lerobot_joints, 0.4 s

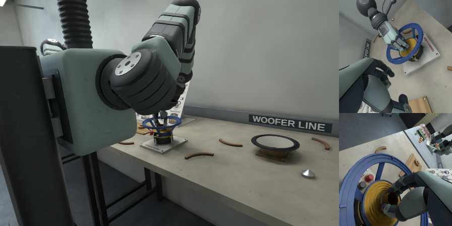R joints 131 -12 27 102 -20 -12 -58, 410 105 92, 1 0 -100, 0 100 0, 21, tips 13 21 104, 20 54 106, 5 56 105, -8 36 47. L joints 165 61 9 116 32 -37 -105, 412 289 171, 1 0 -100, -34 94 0, 27, tips 13 -12 91, 13 -66 92, 5 -37 62, -9 -34 55. Torso joints 741. Base. Camera -172 -507 351, 70 67 -23, 68 -73 -7
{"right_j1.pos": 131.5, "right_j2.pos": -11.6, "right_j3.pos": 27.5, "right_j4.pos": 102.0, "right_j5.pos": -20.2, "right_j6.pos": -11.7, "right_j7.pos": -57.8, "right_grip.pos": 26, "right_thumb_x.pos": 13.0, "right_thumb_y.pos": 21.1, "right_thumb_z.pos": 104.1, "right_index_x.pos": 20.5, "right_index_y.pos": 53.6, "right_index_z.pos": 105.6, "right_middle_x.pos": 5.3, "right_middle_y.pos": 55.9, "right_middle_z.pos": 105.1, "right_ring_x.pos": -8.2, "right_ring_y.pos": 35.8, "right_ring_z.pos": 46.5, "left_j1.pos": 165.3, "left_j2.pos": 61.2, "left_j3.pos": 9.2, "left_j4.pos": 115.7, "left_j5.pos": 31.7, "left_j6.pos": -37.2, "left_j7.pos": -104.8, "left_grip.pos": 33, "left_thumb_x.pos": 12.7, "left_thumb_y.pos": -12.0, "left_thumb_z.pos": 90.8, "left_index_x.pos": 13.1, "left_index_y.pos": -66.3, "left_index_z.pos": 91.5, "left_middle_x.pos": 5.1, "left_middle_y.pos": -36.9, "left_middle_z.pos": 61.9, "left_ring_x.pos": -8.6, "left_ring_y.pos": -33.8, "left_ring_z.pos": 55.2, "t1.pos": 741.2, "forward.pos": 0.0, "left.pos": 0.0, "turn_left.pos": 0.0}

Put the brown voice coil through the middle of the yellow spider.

{"right_j1.pos": 130.9, "right_j2.pos": -11.8, "right_j3.pos": 27.4, "right_j4.pos": 101.6, "right_j5.pos": -20.2, "right_j6.pos": -11.4, "right_j7.pos": -58.0, "right_grip.pos": 7, "right_thumb_x.pos": 13.7, "right_thumb_y.pos": 30.2, "right_thumb_z.pos": 102.1, "right_index_x.pos": 18.9, "right_index_y.pos": 49.8, "right_index_z.pos": 104.4, "right_middle_x.pos": 5.3, "right_middle_y.pos": 52.3, "right_middle_z.pos": 104.0, "right_ring_x.pos": -8.2, "right_ring_y.pos": 35.8, "right_ring_z.pos": 46.5, "left_j1.pos": 165.2, "left_j2.pos": 61.2, "left_j3.pos": 9.3, "left_j4.pos": 115.6, "left_j5.pos": 31.7, "left_j6.pos": -37.3, "left_j7.pos": -104.9, "left_grip.pos": 34, "left_thumb_x.pos": 12.6, "left_thumb_y.pos": -12.0, "left_thumb_z.pos": 90.9, "left_index_x.pos": 13.2, "left_index_y.pos": -66.1, "left_index_z.pos": 91.5, "left_middle_x.pos": 5.1, "left_middle_y.pos": -36.9, "left_middle_z.pos": 61.7, "left_ring_x.pos": -8.6, "left_ring_y.pos": -33.4, "left_ring_z.pos": 55.0, "t1.pos": 741.2, "forward.pos": 0.0, "left.pos": 0.0, "turn_left.pos": 0.0}
